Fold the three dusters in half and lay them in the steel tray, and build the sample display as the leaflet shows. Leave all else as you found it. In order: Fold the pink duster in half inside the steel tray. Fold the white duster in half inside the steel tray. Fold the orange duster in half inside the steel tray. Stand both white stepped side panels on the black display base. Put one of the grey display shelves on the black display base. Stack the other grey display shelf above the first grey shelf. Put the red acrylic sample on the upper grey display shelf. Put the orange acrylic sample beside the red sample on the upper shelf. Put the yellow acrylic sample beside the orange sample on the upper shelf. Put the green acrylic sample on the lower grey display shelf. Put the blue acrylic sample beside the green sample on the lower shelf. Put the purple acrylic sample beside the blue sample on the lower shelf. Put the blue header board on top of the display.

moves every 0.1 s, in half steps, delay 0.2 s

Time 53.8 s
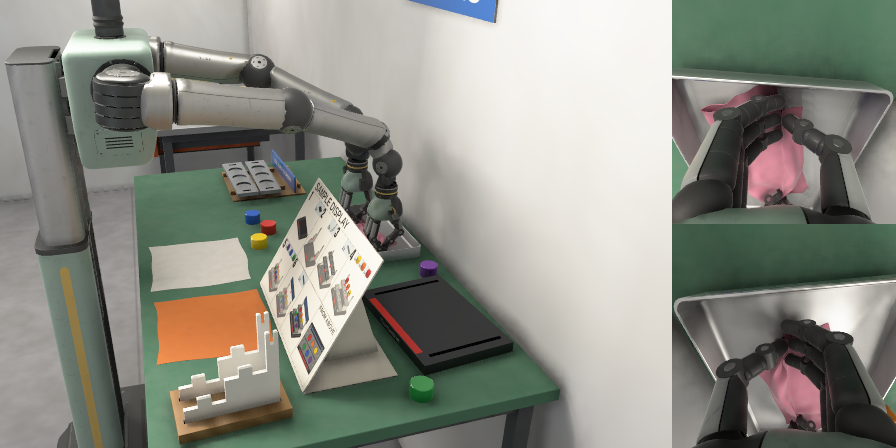C525 R534693629500600500404500471000t500495640i523505643m500512644r477506643e474591591 L516693675500600500596500529000t500507642i523494644m500489645r477494643e446589682

R494504496t500502500i500502502m500495500 Lt500501501i500497502m500502501r500497502
Rt500500501i500503502m500496501r500503502 Lt500501501i500497501m500501500
R494504496t500498502i500503502m500498501r500503502 L496502500t500502501i500498501r500498501
R494504496t500497502i500503502r500503502 Lm500500501
Lt500502501i500499501r500498501
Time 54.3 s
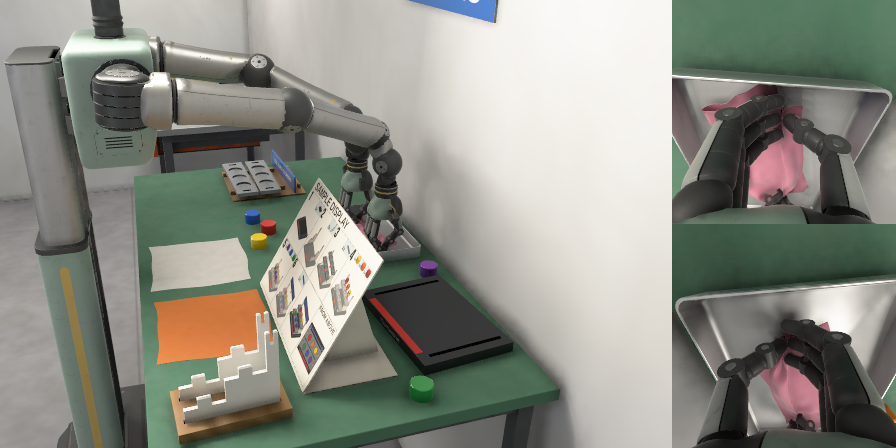C525 R534692628500600500404500471000t500494641i523506644m500511645r477506644e474591591 L516693675500600500596500529000t500508643i523491645m500490646r477493645e446589682

Rt500498501r500502501 Lt500502501m500499501
Rt500498501m500500501 Lt500502501
Rt500498501i500501500
Rt500498501m500501501
Rt500498501
Ri500501501
Rt500503499i500499500m500499500r500500501 Lt500496499i500501500m500501500r500501500
Rt500511495i500495498m500495499r500496499 Lt500489495i500505498m500505498r500505498
Rt500518491i500491496m500491497r500492497 Lt500482490i500509496m500509496r500509496
Rt500519489i500490495m500489496r500491496 Lt500481489i500510496m500511496r500509496
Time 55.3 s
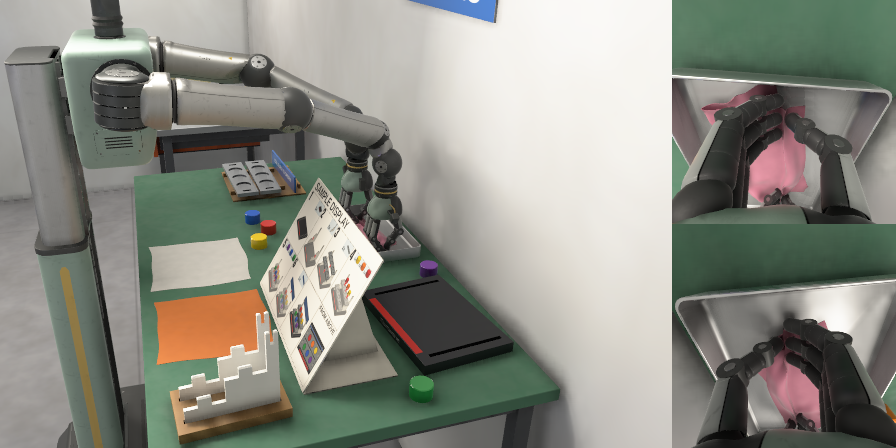C525 R534692628500600500404500471001t500490644i523508646m500509645r477508645e474591591 L516693675500600500596500529002t500510644i523491646m500491646r477492646e446589682

Rt500518490i500493497 Lt500482490
Rt500518490 Li500503499
Rr500498499
hold
